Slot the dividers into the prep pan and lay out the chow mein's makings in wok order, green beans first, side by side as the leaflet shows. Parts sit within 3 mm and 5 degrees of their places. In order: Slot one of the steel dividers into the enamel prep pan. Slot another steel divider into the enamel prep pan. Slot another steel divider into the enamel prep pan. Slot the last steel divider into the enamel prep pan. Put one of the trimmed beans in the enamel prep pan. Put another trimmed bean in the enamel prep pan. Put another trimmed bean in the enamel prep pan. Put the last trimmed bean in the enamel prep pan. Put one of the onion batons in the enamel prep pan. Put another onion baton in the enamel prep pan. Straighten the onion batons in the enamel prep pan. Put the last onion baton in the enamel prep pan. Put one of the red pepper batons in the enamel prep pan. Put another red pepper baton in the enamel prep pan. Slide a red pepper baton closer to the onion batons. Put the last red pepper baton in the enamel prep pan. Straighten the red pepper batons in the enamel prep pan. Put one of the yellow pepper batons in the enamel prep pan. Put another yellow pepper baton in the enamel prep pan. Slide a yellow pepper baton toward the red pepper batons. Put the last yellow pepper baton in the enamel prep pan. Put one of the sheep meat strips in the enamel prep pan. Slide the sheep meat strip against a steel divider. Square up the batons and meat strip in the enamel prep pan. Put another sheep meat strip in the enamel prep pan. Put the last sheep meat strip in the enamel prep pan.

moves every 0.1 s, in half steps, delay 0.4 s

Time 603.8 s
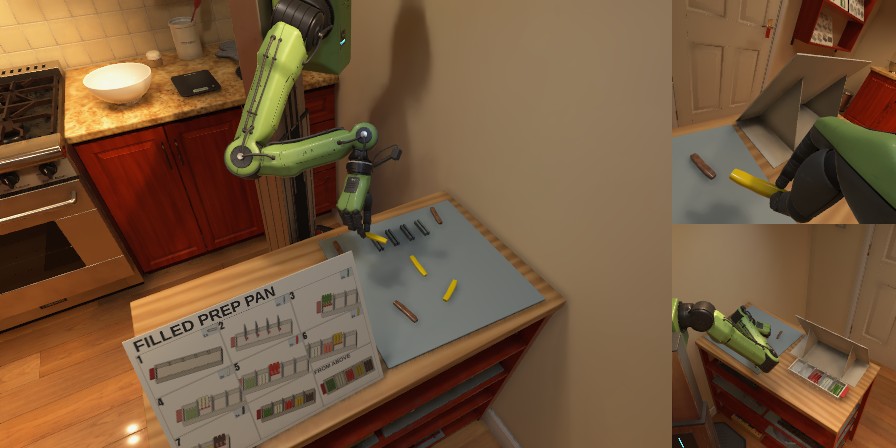C544 R517666424523596482451496413000t515535624i516555626m507545565r490542558e445633450

R501498508m500499502r500499502
Ri501494498
Rt501506498m500500502r500500502
hold
B496500500
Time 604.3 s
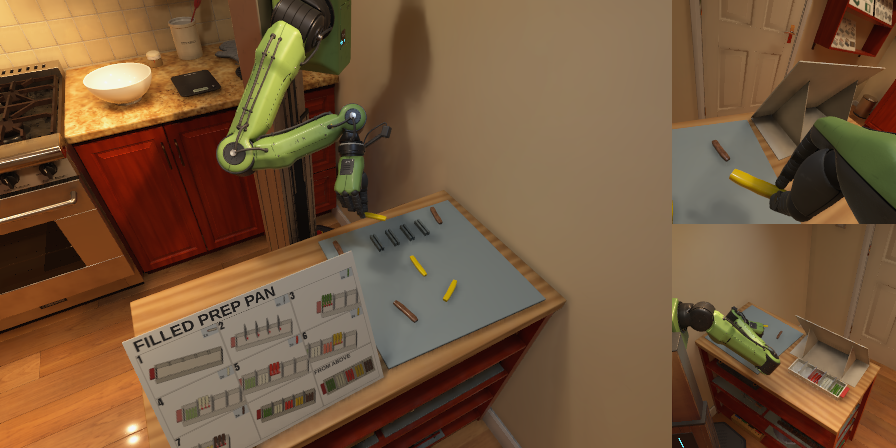C544 R517662433527595486461498408000t515535625i516556626m507544565r490542558e442632451

B484500500
B468500500
B456500500
B450500500
B451500500
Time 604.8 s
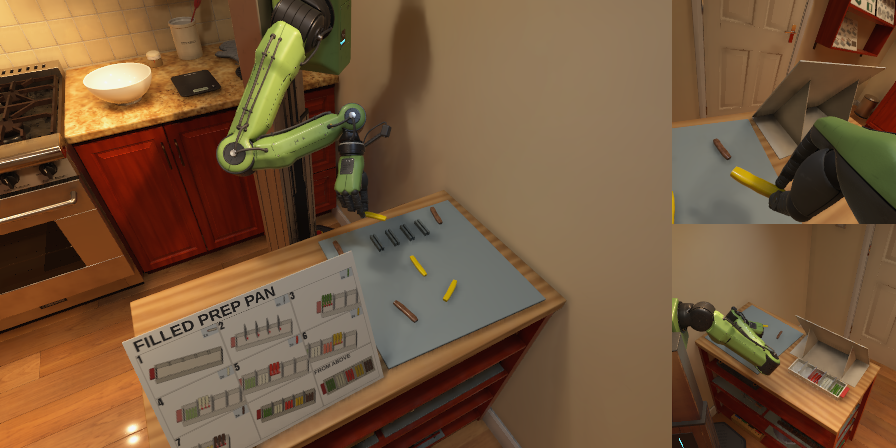C544 R516662433527595487461498408000t516535625i516556626m507544568r490542560e440632452

B460500500
B474500500
hold
hold
B500500500
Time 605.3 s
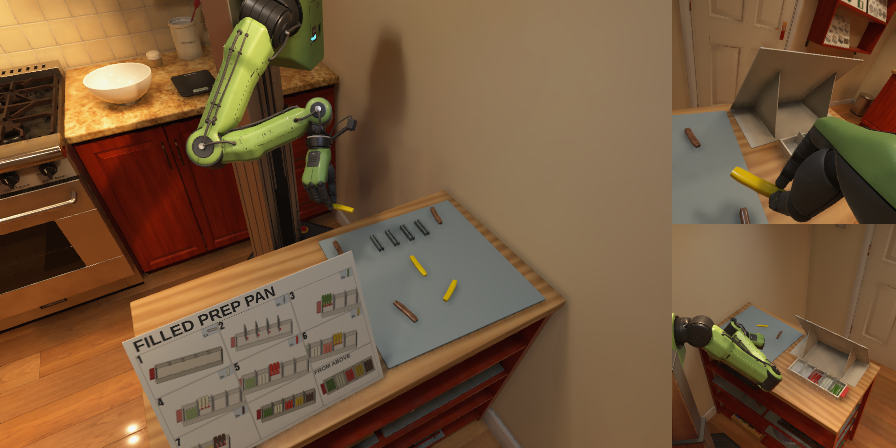C544 R492661442527595486461498408000t516535625i516556626m507544568r490542560e417632461

R503500494498496502500
R499498492496492504500
R502498486495486506500
R508500481493480507500
R509502475491474511500
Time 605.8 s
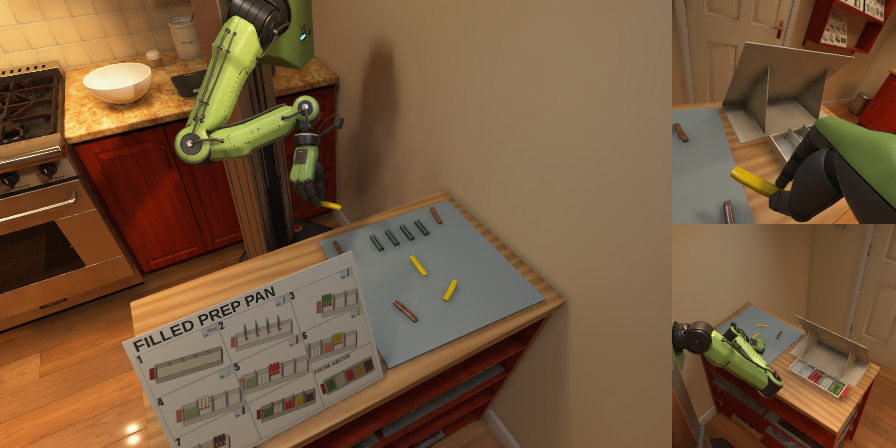C544 R489662443527595486461498408000t516535625i516556626m507544568r490542560e414632462

R505500472488470515500
R501498472488470517500
R501498474488470517500t499506499
R501500476488470517500
R501500476488470519500
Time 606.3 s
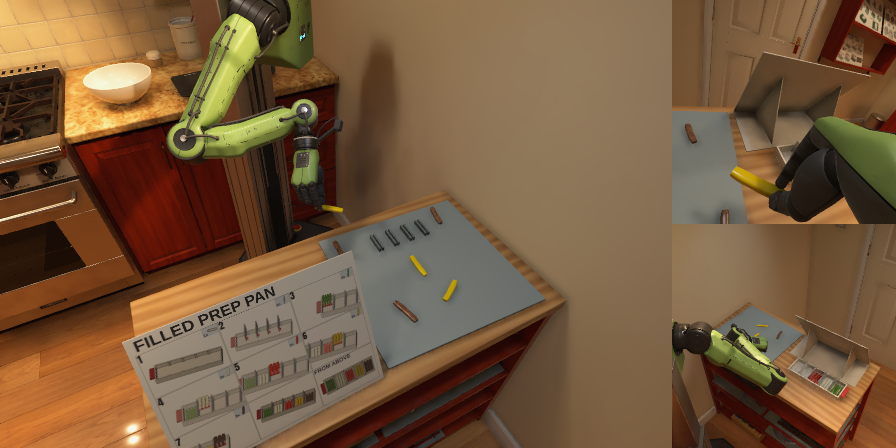C544 R490662438522596484479489403000t516535625i516556626m507544568r490542560e411623456

R500500478490472521500
R498500478490474521500
R498498480490474521500
R498498480489472523500t502506498
R498500480489474525500
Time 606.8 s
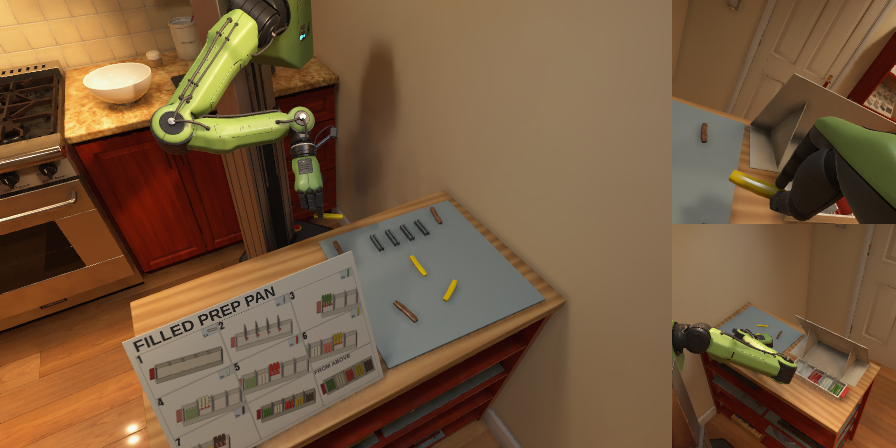C544 R490662431512597478508477403000t514534625i516556626m507544568r490542560e410611448

R496502479489476525500
R494500481489476525500
R494500481489476525500
R496502481489478527500
R494502481489478527500
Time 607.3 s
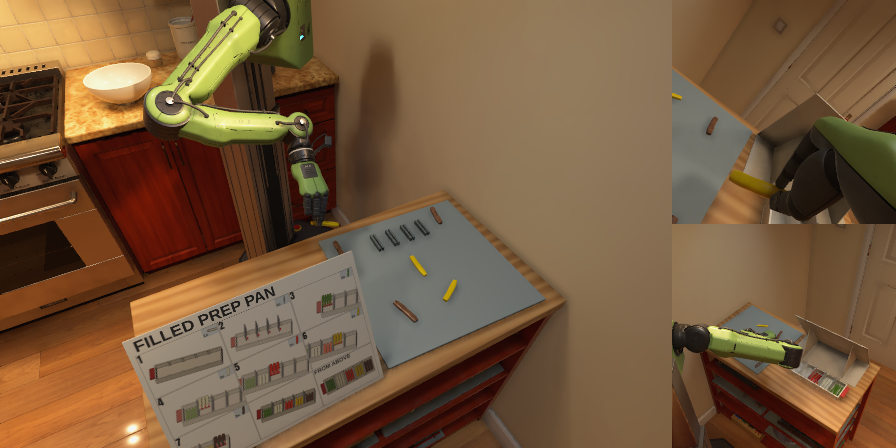C544 R488662424496595469540473412000t515534625i516556626m507544568r490542560e414595439

R492502481489480527500
R492502481489480529500
R489502477489482529500
R485502472487484531500
R483504470488486531500
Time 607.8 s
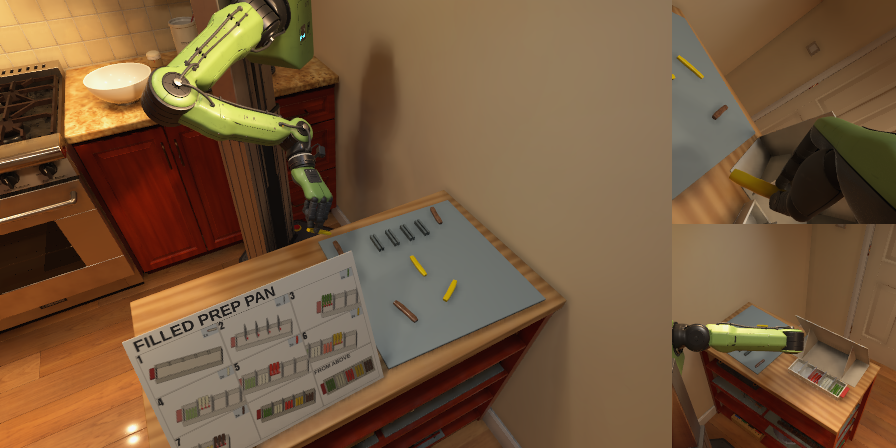C544 R486661419483589458562476425000t515534625i516556626m507544568r490542560e421584434

R483508470490484531500
R485520470497482528500
R493534469503476525500
R504544468510474515500e502500500
R512548469517476506500e494506503
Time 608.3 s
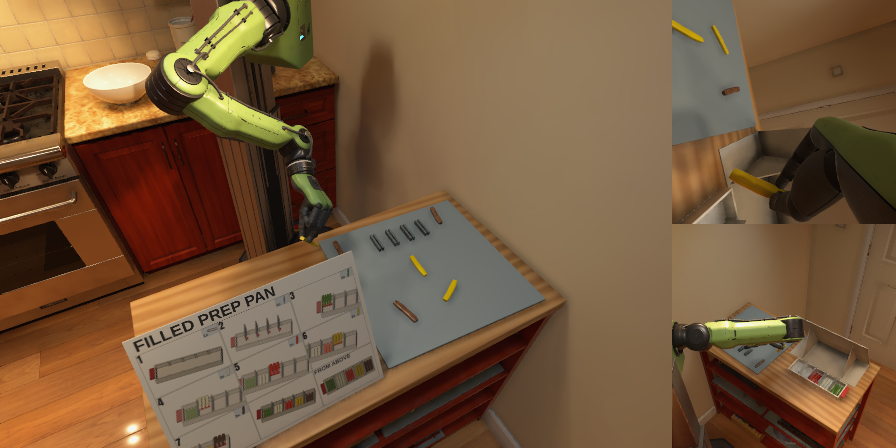C544 R482662410466575443580491440000t515534625i516556626m507544568r490542560e425580432

R519546474523480494500e494506503
R525538477526484487500t501507498i501493498
R525532479526486485500t501508498i501492498m500500499r500500499
R522526480526486485500t501509497i501491497
R516522484528488485500m500500498r500501498
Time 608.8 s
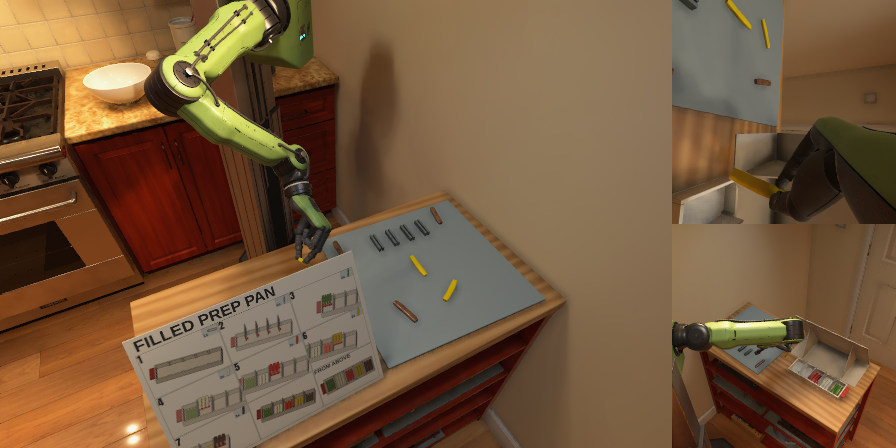C544 R482672401468574441591507459000t515534625i516556626m507544568r490542560e425580432

R512516485528488485500
R507510489528486485500t501508498i501492497
R505506491528486487500t501506499i501494498
R499500492530488487500m500500501r500499501
R494494495530488487500i501495498m500500502
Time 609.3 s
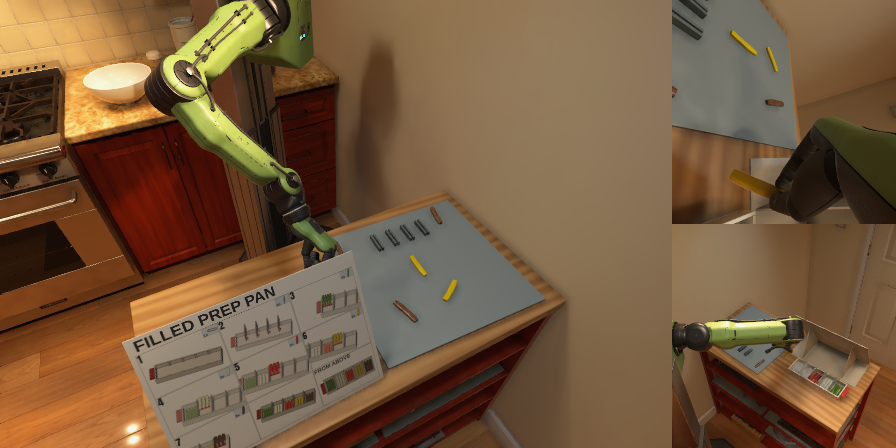C544 R488681397485590459596503473000t515535624i516555626m507544566r490542559e425579432

R492488497529488489500r500499502
R488482501529488491500
R484476502529486491500
R479472504529488491500
R475466505531488491500
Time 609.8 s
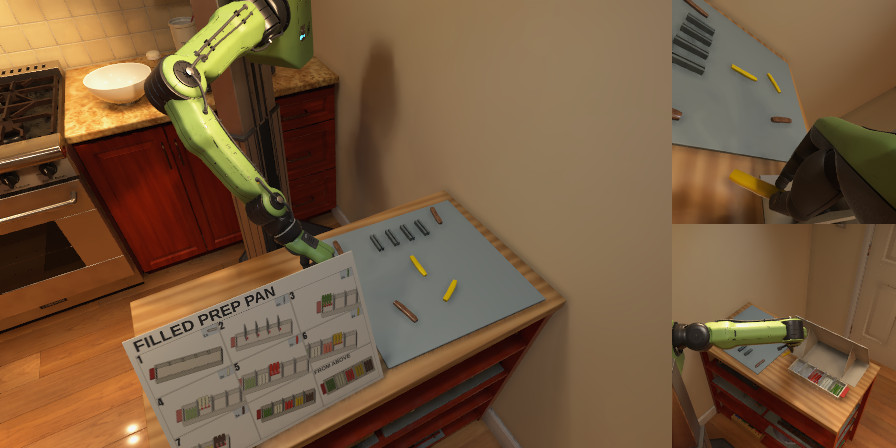C544 R488681395501599484599497485000t515534625i516555626m507544567r490542559e425579432

R471460507531488493500
R467454508531486495500t501507498i501493498
R463452510529486495500t501508498i501492498m500500499r500500499
R456452501521484496500t501509497
R451456492510480499500i501491497m500500498r500501498
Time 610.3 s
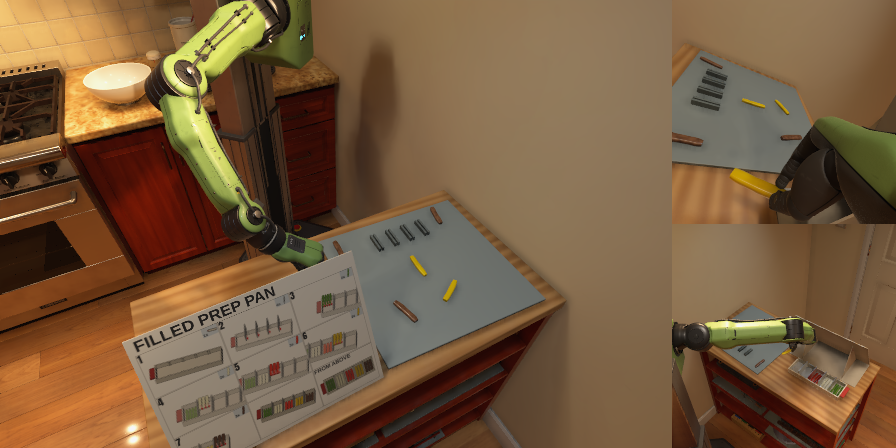C544 R483674397509599513600491495000t515535625i516556626m507544568r490541560e426579432

R454472481494476501500r500501498
R461488471480476502500m500501498
R465496470474476499500t501508498i501493498
R465498472474474497500t501506498i501495498m500500501r500500501
R467500474474476497500i501494498
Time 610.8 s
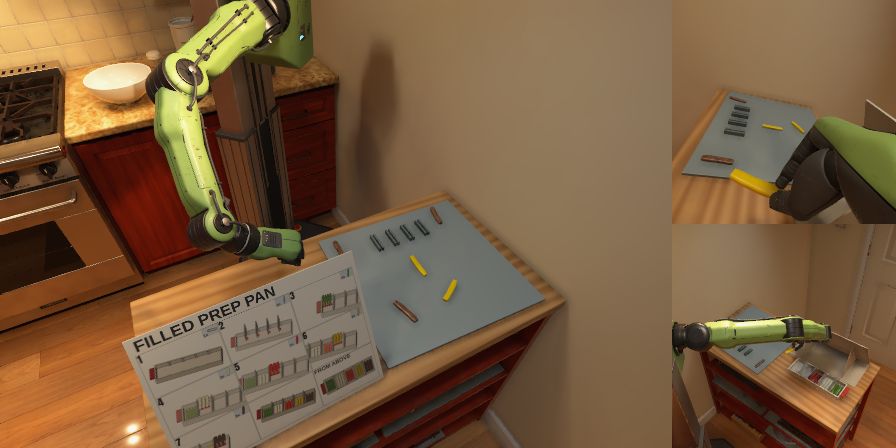C544 R473662397509595531599488507000t515535625i516556626m507544567r490542559e427578432

R470500477478478498500t501506499m500499502r500499502
R478500483482480500500
R485498488486484500500
R491498493492488501500
R492498495494492503500
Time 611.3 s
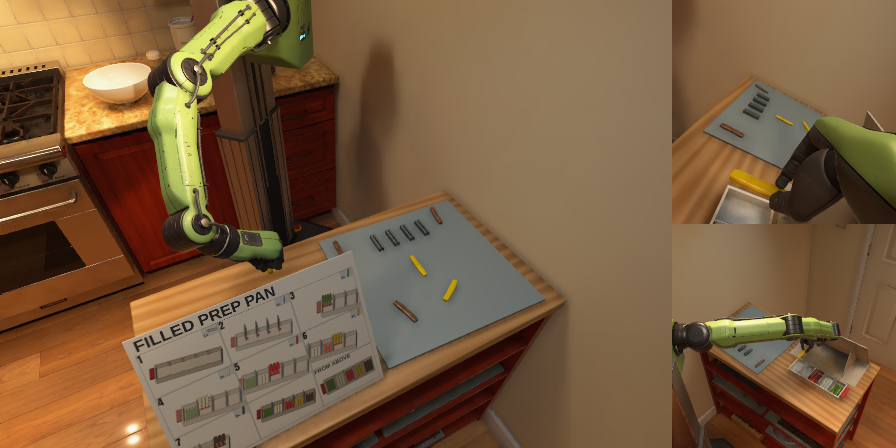C544 R462661388505599509594492534000t515535624i516556626m507544566r490542559e428578431

hold
R500500500498498500500
hold
hold
hold
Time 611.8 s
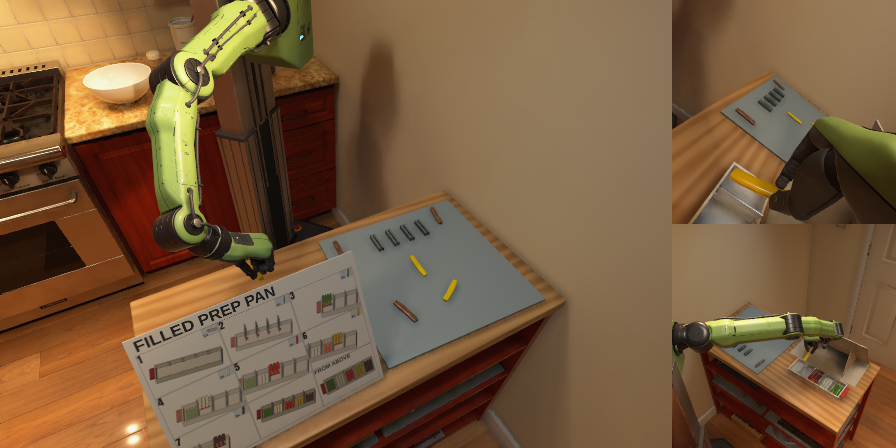C544 R458661385504600500589496546000t515535625i516556626m507544567r490541560e429577431

R500508500e500510500
R500524500e500524500
R500540500e500538500
R500550500e500544500
R500552500e498546500
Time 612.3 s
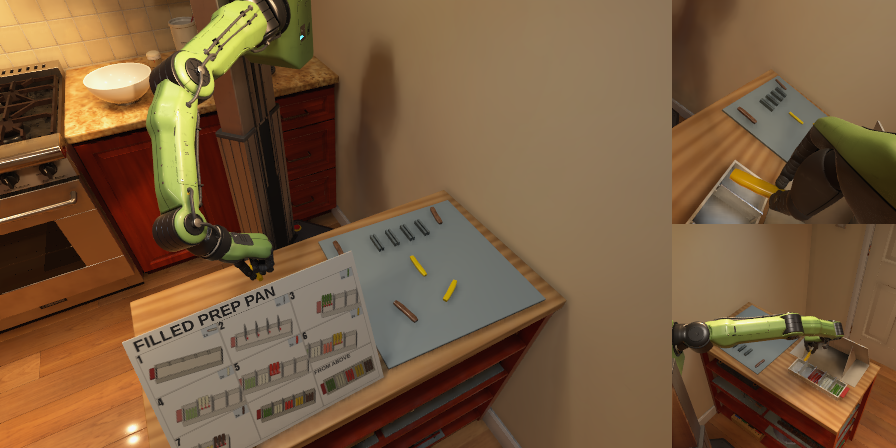C544 R458661385504600499588496547000t515535625i516556626m507544567r490541560e429578431

R500550500e500544500
R500546500e500544500
R500544498e500544500
R500536498e502542500
R502522498e504532498
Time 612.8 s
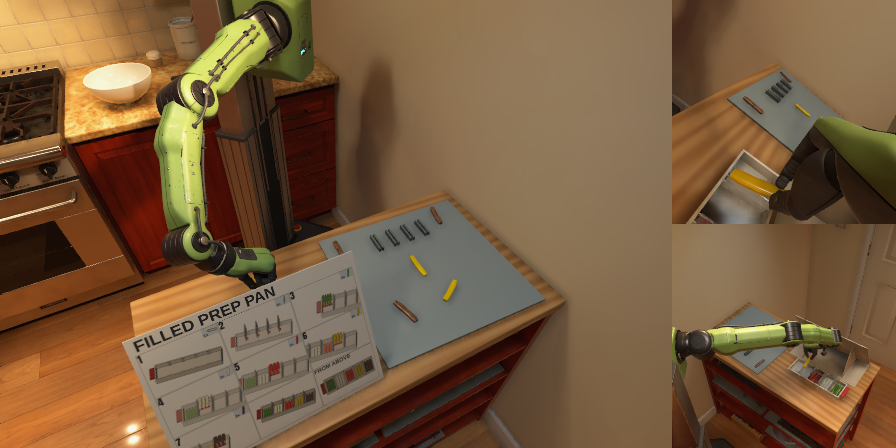C544 R458675385504600499589497546000t515535625i516556626m507544567r490541560e429590431

hold
hold
hold
hold
hold
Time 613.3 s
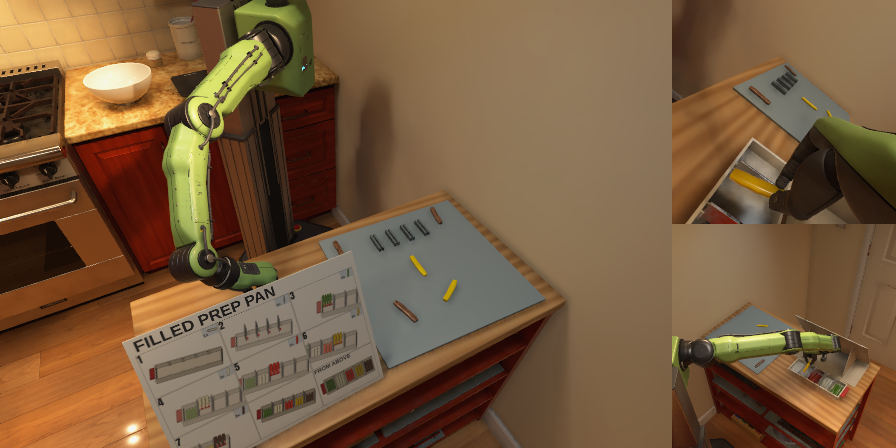C544 R458682384504600500588496547000t515535625i516556626m507544567r490541560e429599431

R500496500
R500484502e500484500
R500466502e500466500
R500458504e500456500
R500460502e500460500
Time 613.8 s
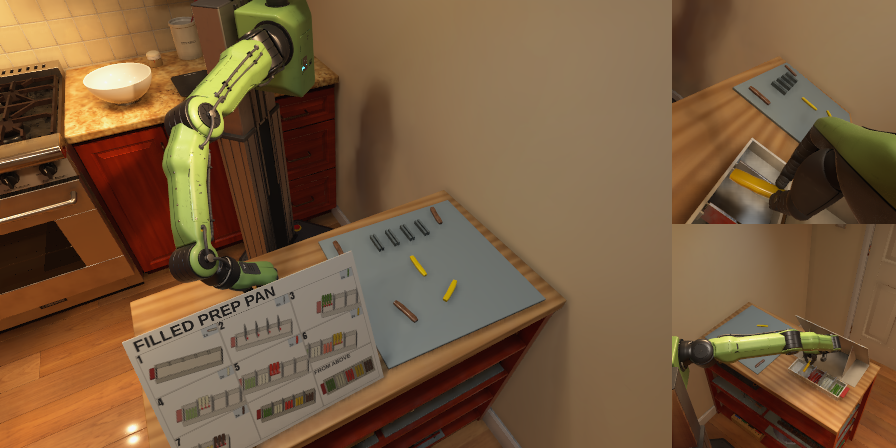C544 R458682385504600500588496547000t515535625i516556626m507544567r490541560e429599431

R500472502e500472500
R500488500
hold
hold
hold
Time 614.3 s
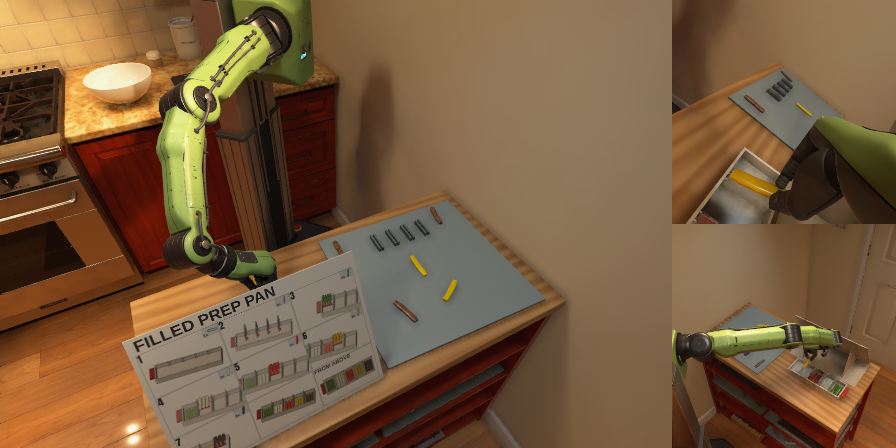C544 R458673385504600499588496547000t515535625i516556626m507544567r490541560e429589431

hold
R500506500498500498500
R498518500494502495500
R498530500489502493500
R498538500485502492500
R498540502485502492500
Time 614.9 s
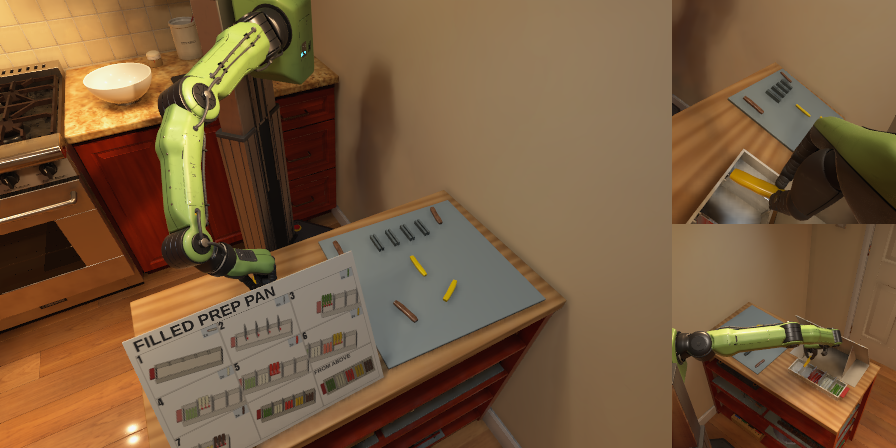C544 R458673385505600499588496546000t515535625i516556626m507544567r490541560e429589431

R500536502485502492500
R502526500489502493500
R500518502492502495500
R500510500
R500504500498500500500
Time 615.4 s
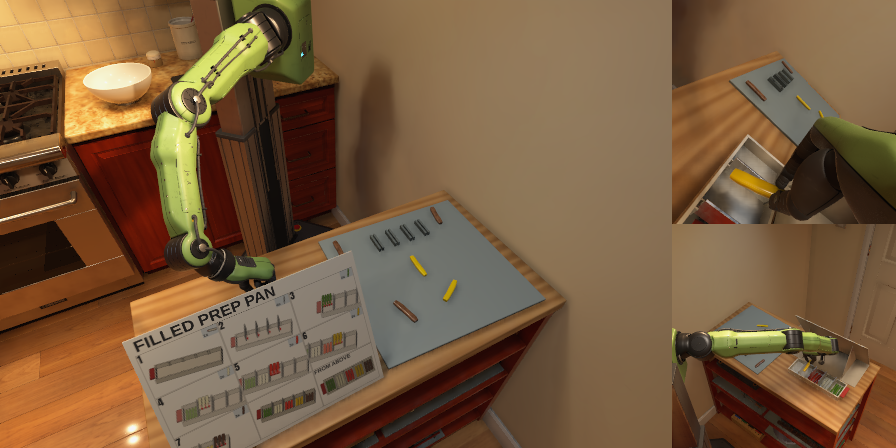C544 R458682384512598486589496545000t515535625i516556626m507544567r490541560e423593433

R502500500
hold
hold
hold
R500504500
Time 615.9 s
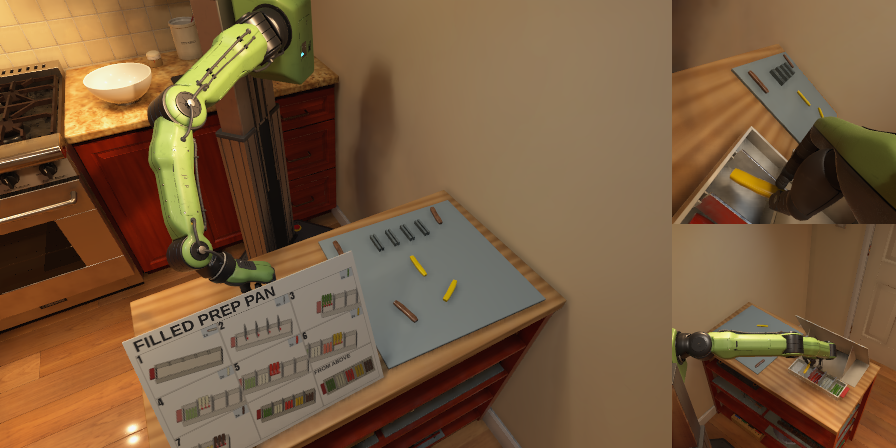C544 R458685384514597482589496544000t515535625i516556626m507544567r490541560e421594434

R500516500e500518500
R500532500e500532500
R500542500e500542500
R500540498e500542500
R500526500e500530500
R500510500e500512500
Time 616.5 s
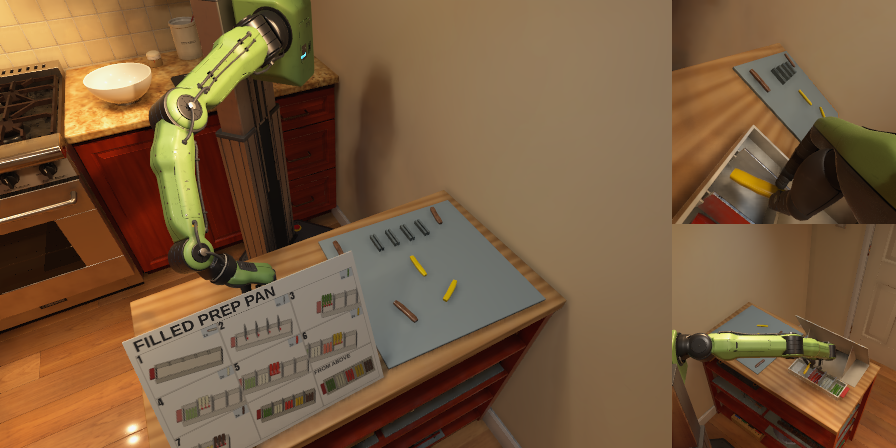C544 R458688384513597482589496545000t515535625i516556626m507544567r490541560e421596434

hold
hold
hold
hold
R502502502
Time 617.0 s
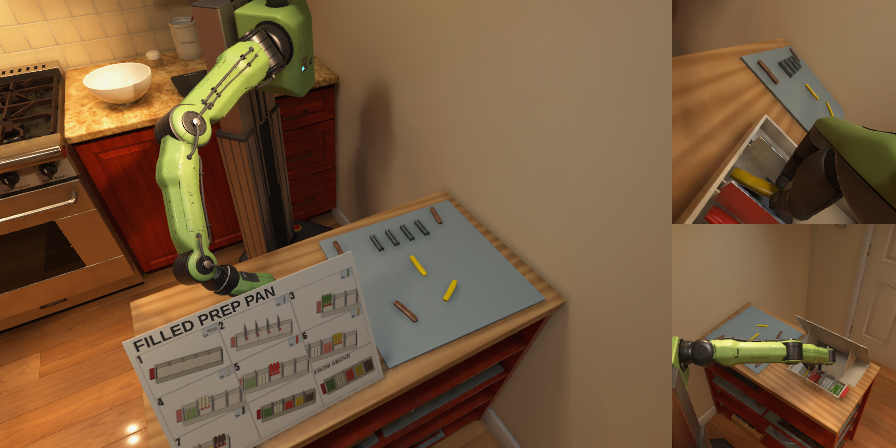C544 R458695384514597482589496545000t515535625i516556626m507544567r490541560e421604434

hold
R500500502
hold
hold
Rt501505498i501496499m500500501
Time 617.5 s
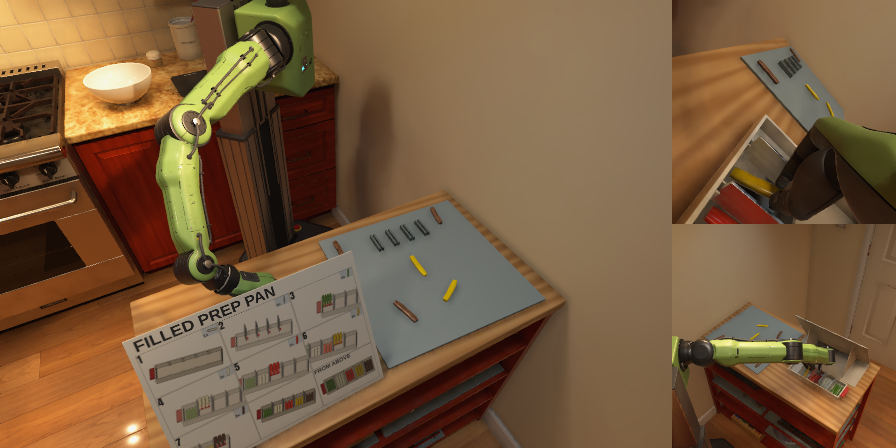C544 R458695384513598482589496545000t515535625i516556626m507544567r490541560e421604434

Rt500502500i500499500
Rt500499500i500501500m500500499
Rt500497500i500502499m500500499
Rt500496500i500503500
Rt500496500i499504500
Rt500499500i499504500m500500502r500500502
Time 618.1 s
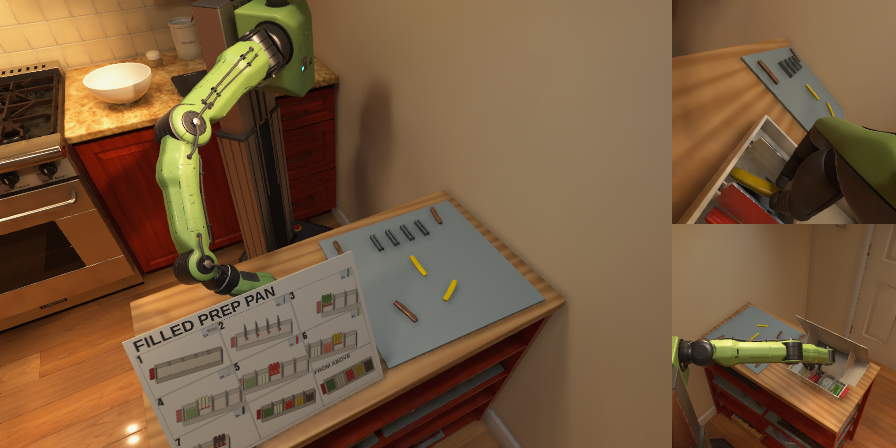C544 R458695384513598482589496545001t515534625i516557626m507544568r490541560e421604434

Rt500501500i499502500m500499503r500499503
Rm500499503
Ri500501500m500500502
hold
hold
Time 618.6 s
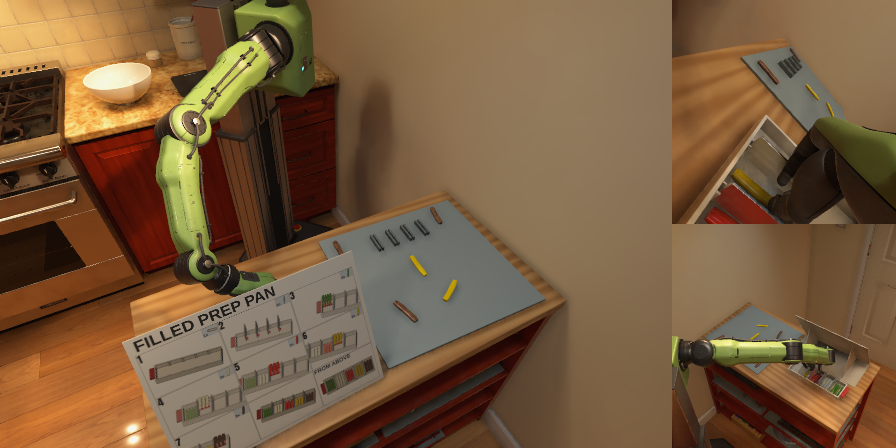C544 R458695384513598482589496545006t515531625i516560626m507544568r490541561e421604434

Ri500502500
hold
R500494502
R502484502e498486500
R502474502m500500501r500500501e500476500
R500466502t500501499i500499500m500500502r500500502e500466500
R500456500r500500502e500460500
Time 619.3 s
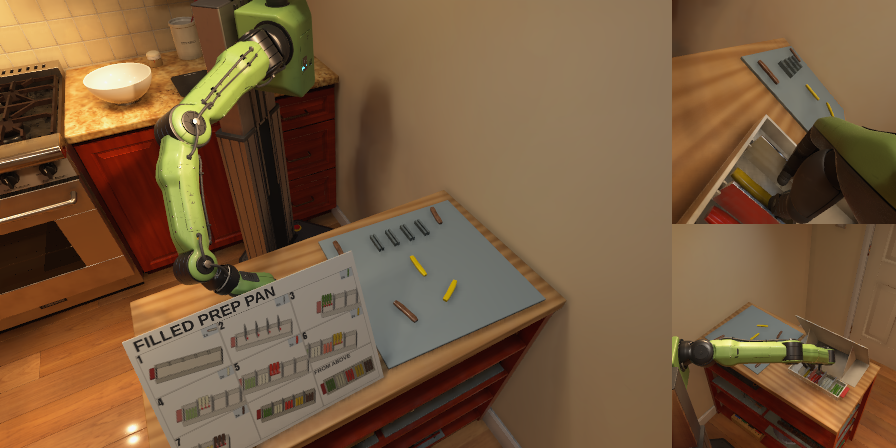C544 R458695384514598482589496544005t515532625i516561625m507544571r490540563e421604434

R500448500m499500502r500500502e502456500
R500444502m499500502e502454498
R500448502r500500501e502456500
R500452504m500500501e500458500
R500452504e500458500
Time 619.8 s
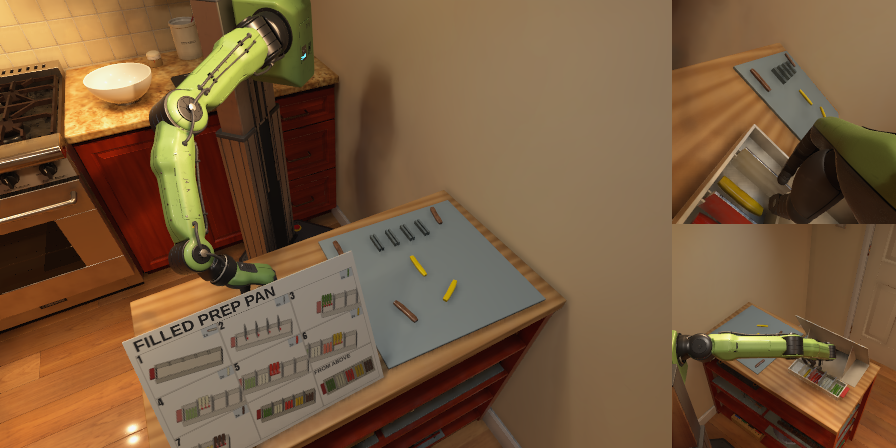C544 R458684384514598483589495545004t515533624i516561625m507544573r490540565e421594434

R500454504e500458500
R500454504e500458500
R500454504e500458500
R500452504e500458500
R500452502e500456500
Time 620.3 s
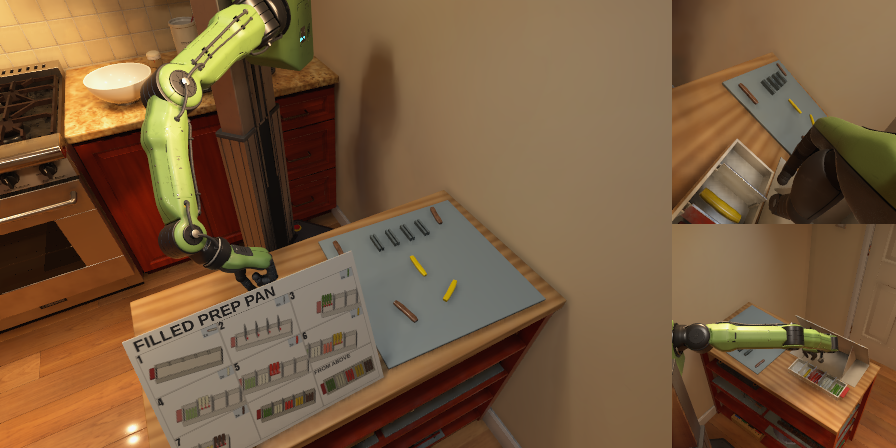C544 R458671384514598483589495545004t515533624i516561625m506543574r490540566e421581434

R500454502e500458500
R500454504e500458500
R502454504e500458500
R502452504e500456500
R500452502e500456500
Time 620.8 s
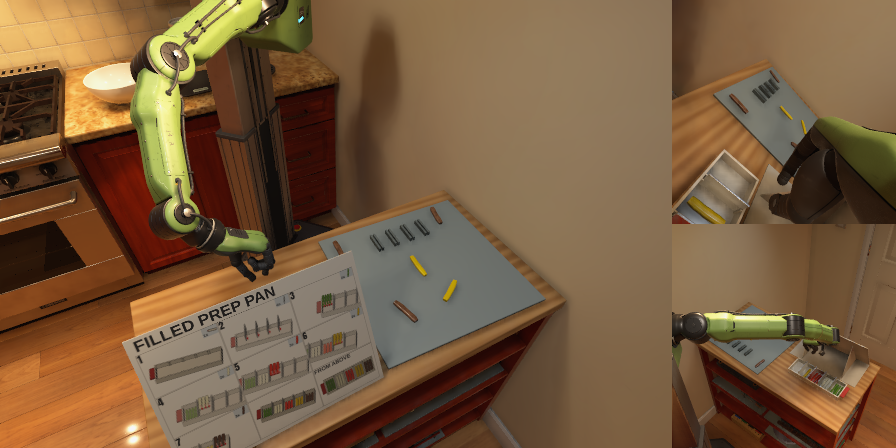C544 R458659384514598483589495545004t515533624i516561625m506543574r490540566e421569434

R500452502e500458500
R500456504e498458500
R500464504e496460502
R500474502e496468502
R500484502e498484500
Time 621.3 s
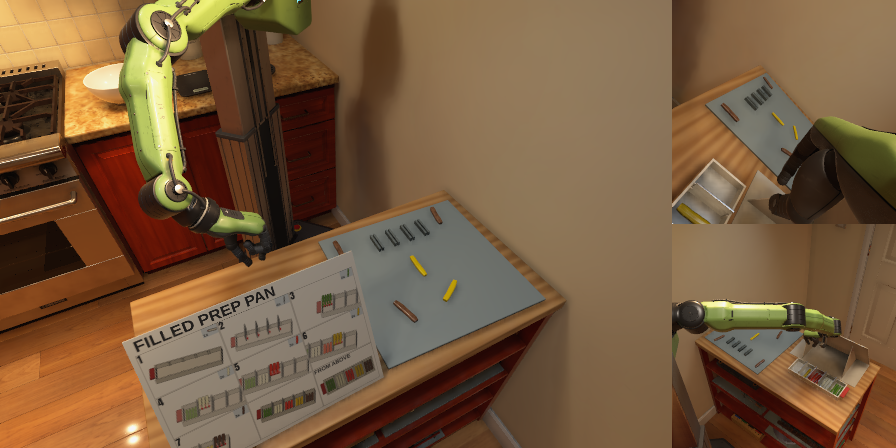C544 R458646384514598483589495545004t515533624i516561625m506543574r490540566e421556434

R500494500
hold
hold
hold
hold
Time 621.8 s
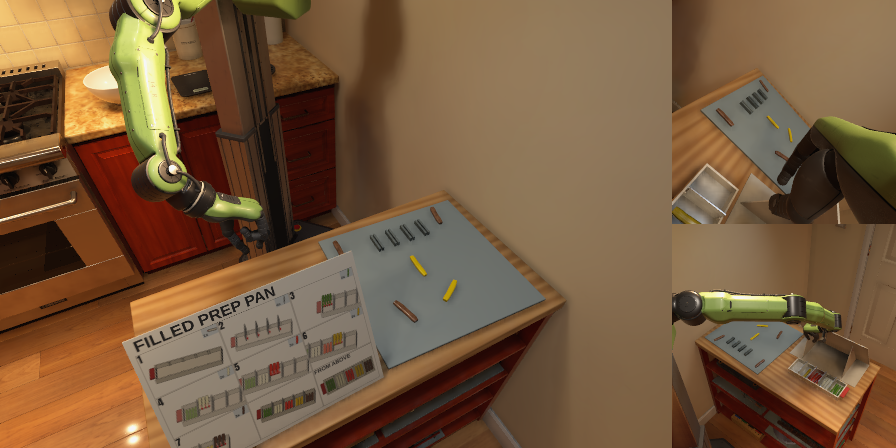C544 R458640385514597482589496544004t515533624i516561625m506543574r490540566e421549434

R496502500500504500500t500493500i499507500
R490508497502510502500t500487500i499512500
R482514496504516504500
R476520495504522504500t500493500i500507500
R470526495503528506500
R464530494505532509500
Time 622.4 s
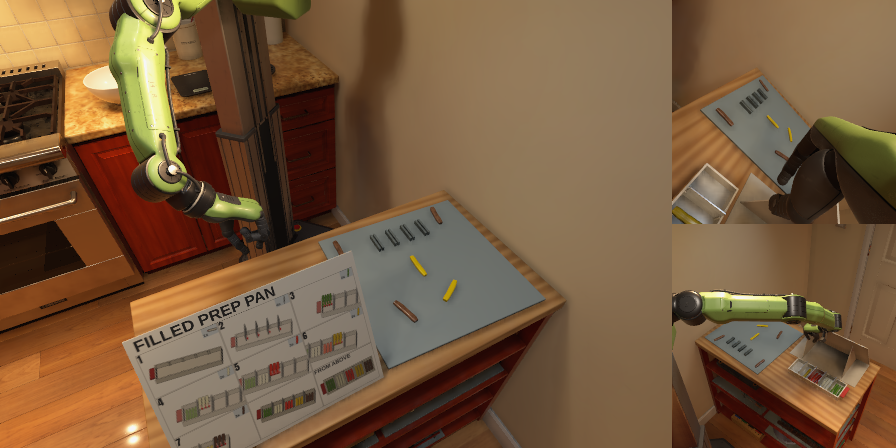C544 R457641384513598482590496542009t515530624i515564625m506544574r490540566e420550434

R460534496505534511500
R460536496503536510500
R460536498503536510500
R460536500501536510500
R458534499501534510500
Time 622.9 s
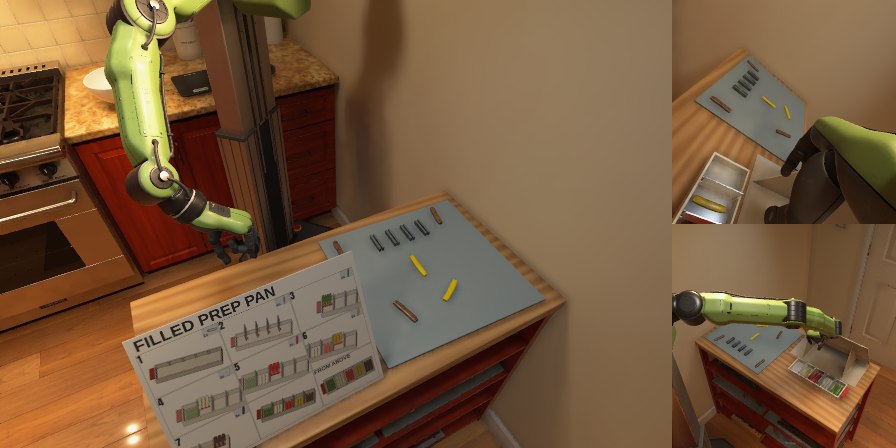C544 R449648383502599485598501519023t515520624i515573625m506544574r490540566e416553436

R458534501499534510500
R460534502497536510500
R460532502497536508500
R461532504495536506500
R461532506495536506500
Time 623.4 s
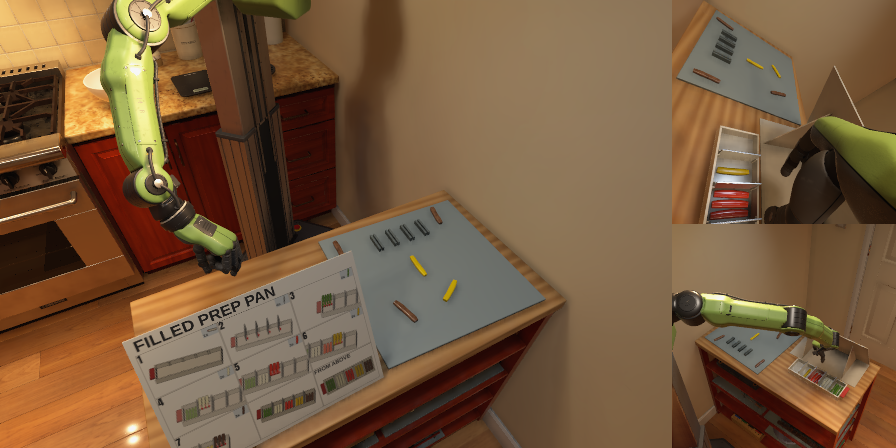C544 R437657383488599488598510485023t515520624i515573625m506544574r490540566e412556439

R463530506493536505500
R463528506494536503500
R465526508492536501500
R465526508492536501500
R467524510492536501500
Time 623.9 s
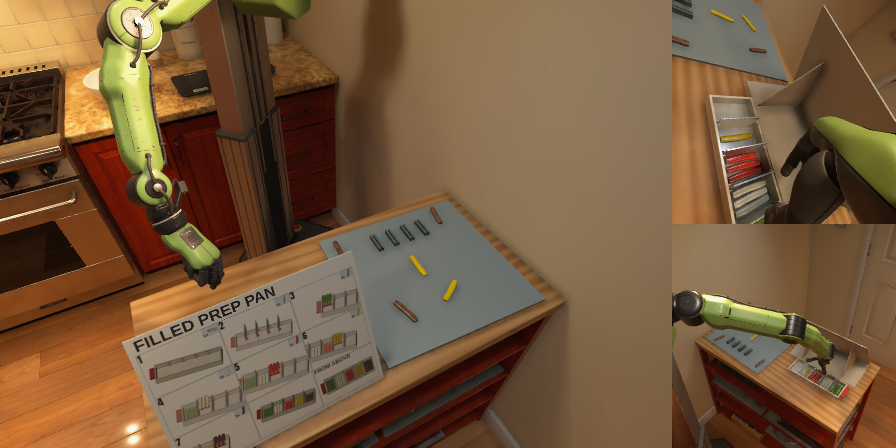C544 R427666384479597490588515455023t515520624i515573625m506544574r490540566e407559442

R469526511492534501500
R469524509492534499500
R467524508492536499500
R469524511492536499500
R468524513492536499500
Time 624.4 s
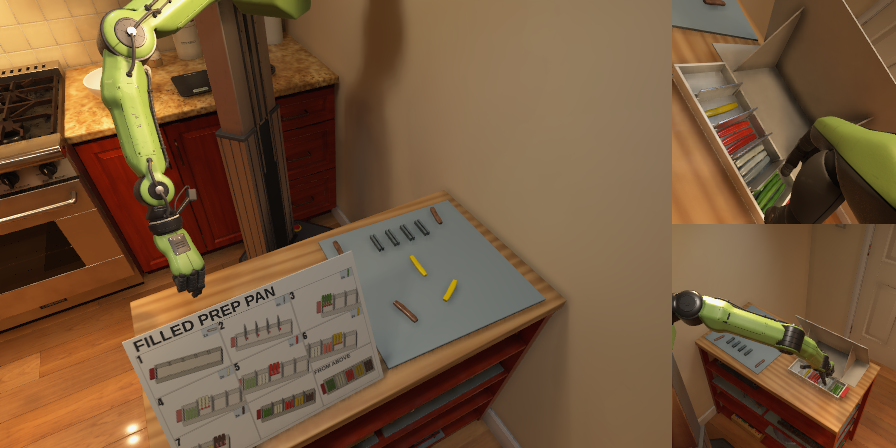C544 R416674386474596492564511424023t515520624i515573625m506544574r490540566e401566449

R470522513492534499500
R475520511492530499500
R479516508494526499500
R483512508496520500500
R489510507496514500500
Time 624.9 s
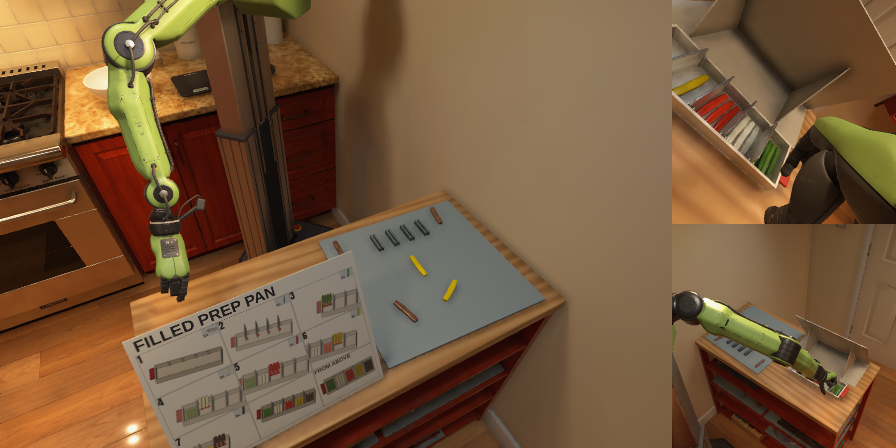C544 R408680389473596493538505408023t515520624i515573625m506544574r490540566e398572454

R491508507498510500500
hold
R500500502500502500500
hold
hold
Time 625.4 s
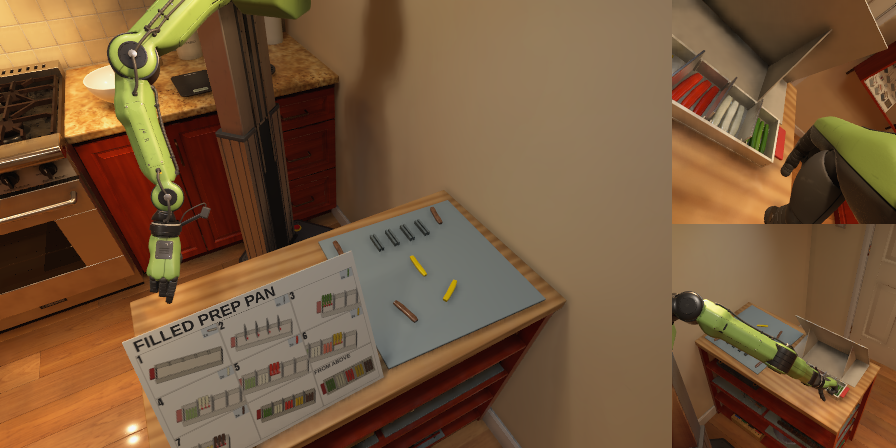C544 R402684392472596495516499401023t515520624i515573625m506544574r490540566e397578459

B500500501
B500500510
B500500526
R504498498 B500500543
B500500556
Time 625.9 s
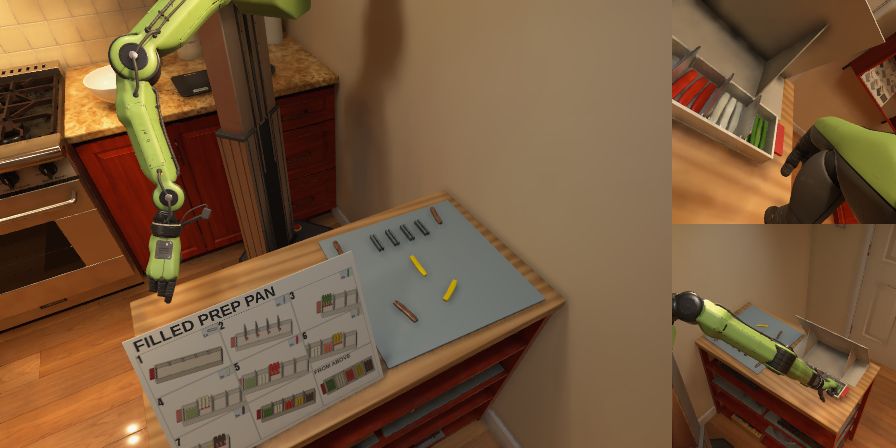C544 R402685392472596495514499401023t515520624i515573625m506544574r490540566e397578459

B500500562
R502500500 B500500562
R500500502500500500500 B500500556
B500500545
B500500528
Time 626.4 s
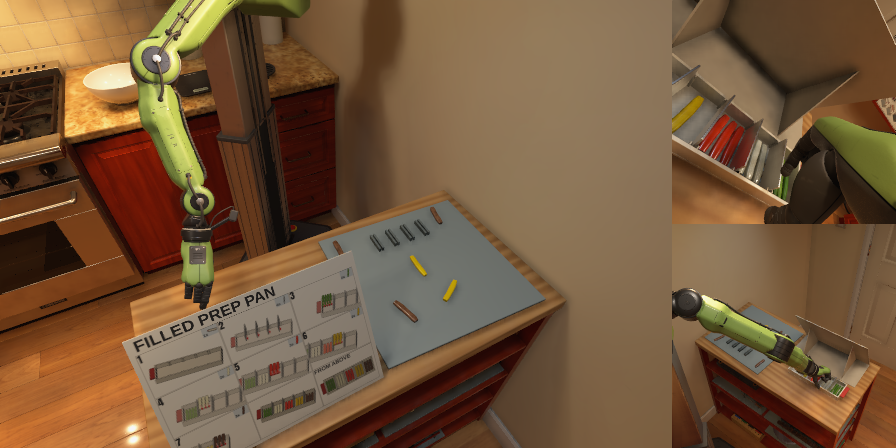C544 R430685386474596490531499405023t515520624i515573625m506544574r490540566e415578451

R498500500 B500500511
R496500500
hold
hold
hold
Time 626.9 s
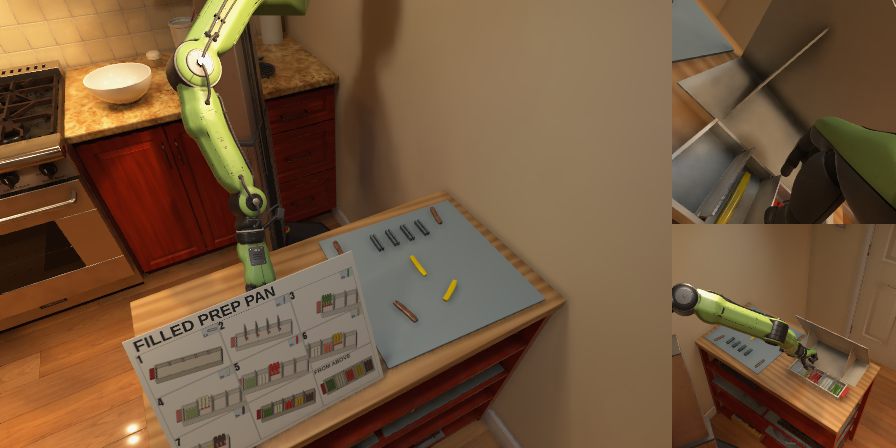C544 R455685385475596487544499410023t515520624i515573625m506544574r490540566e430578447

hold
R498506500
R496516498502500498500
R494526497502498496500
R496534496
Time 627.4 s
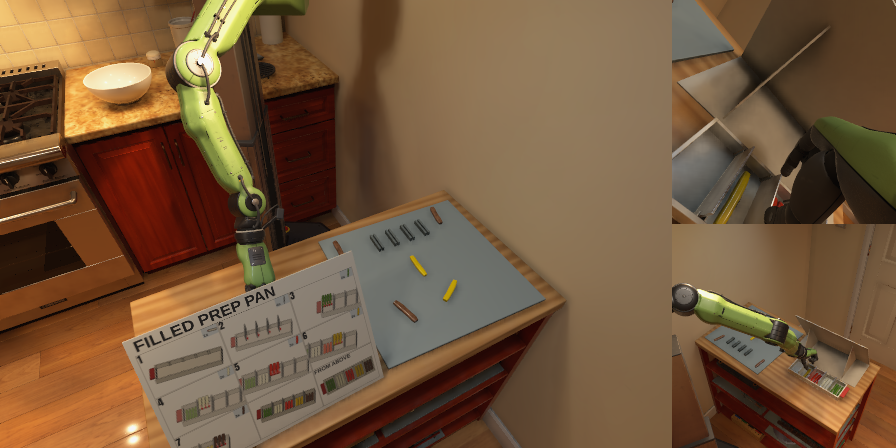C544 R454685385475596487544499410023t515520624i515573625m506544574r490540566e430578447

R498544498
R500548500498500502500
R502540500498500504500
R504530500498502504500
R502522502500502504500
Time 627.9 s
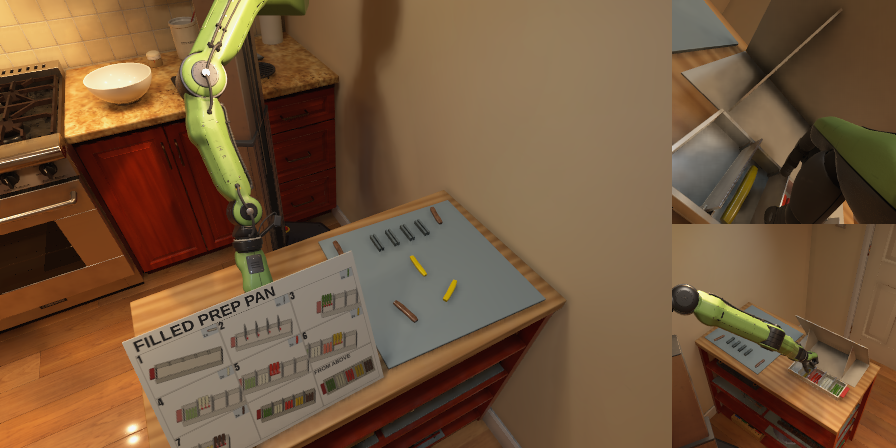C544 R453693385477597488545499411023t515520624i515573625m506544574r490540566e433589453

R502514502
R502506500500500502500
hold
hold
hold
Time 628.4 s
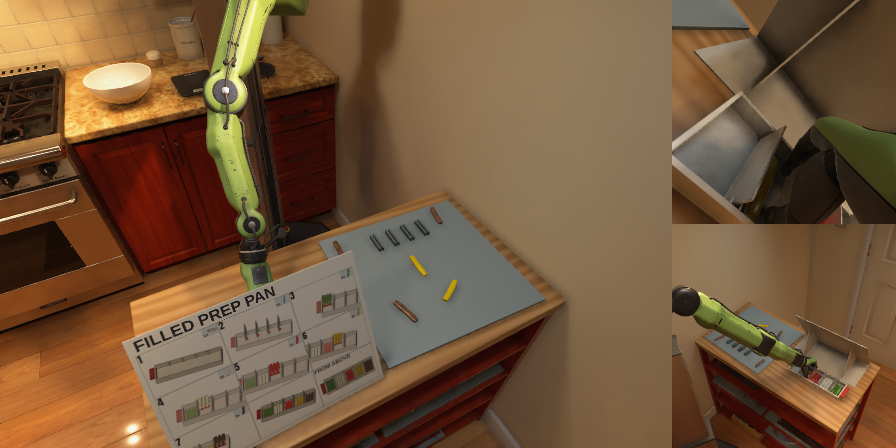C544 R453701385474596487544500410023t515520624i515573625m506544574r490540566e440597457

R504498500
R506498503
R508500505
R509500505
R511500505500500498500
R509498505
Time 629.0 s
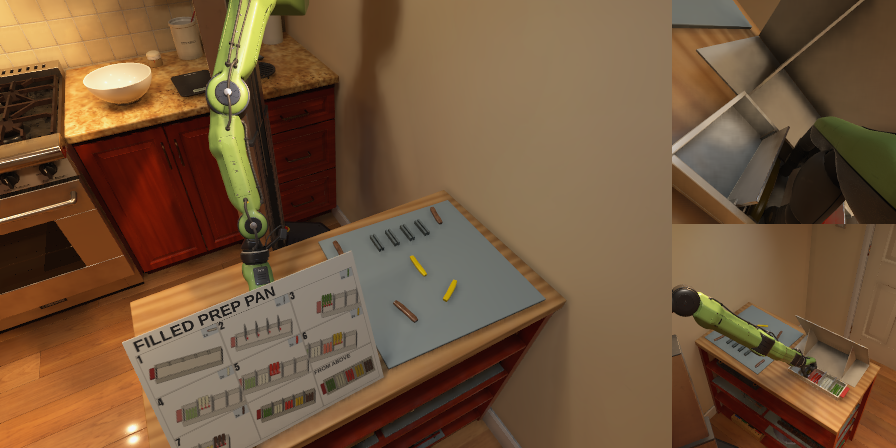C544 R454701385474596487544500410023t515520624i515573625m506544574r490540566e441598457

R508498505
R506500505
R504500502
R504500502
hold
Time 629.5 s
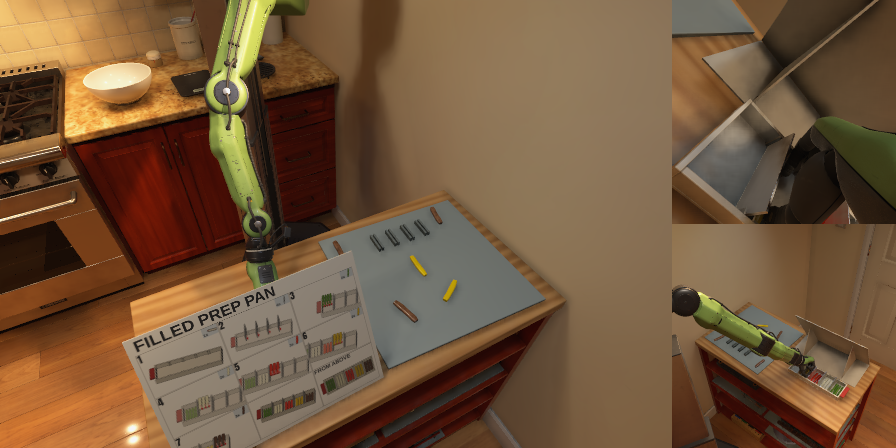C544 R457701386474596487544500410023t515520624i515573625m506544574r490540566e440598457

hold
hold
R498490500t500507499i500494499
R498480498500498498500t501522495i502479495m500500497r500500498
R500468496t500504500i500496500m500501500r500500501
R500456498498498500500t501515496i502486496m500500498r500500498
